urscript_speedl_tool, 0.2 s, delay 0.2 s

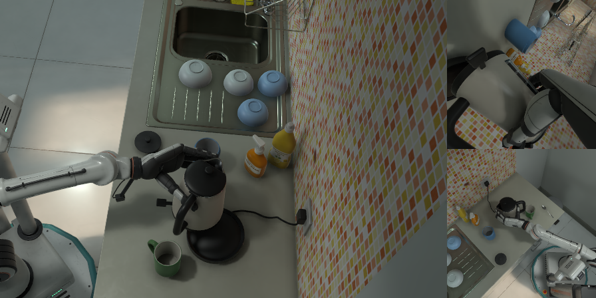R 94 1384 779, 88 5 -48, 46 19 87, 125, tips 23 -13 176, 30 139 178, 7 129 178, -18 124 172, -38 134 152. Camera 1599, 9 83 55, 99 -10 0

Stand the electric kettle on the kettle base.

speedl(in_tool([0.045, -0.020, 0.139, 0.20, 0.04, 0.02]), a=5)
rq_move(48)
set_thumb([0.000, 0.000, 0.000])
set_index([0.000, 0.000, 0.000])
set_middle([0.000, 0.000, 0.000])
set_ring([0.000, 0.000, 0.000])
set_little([0.000, 0.000, 0.000])
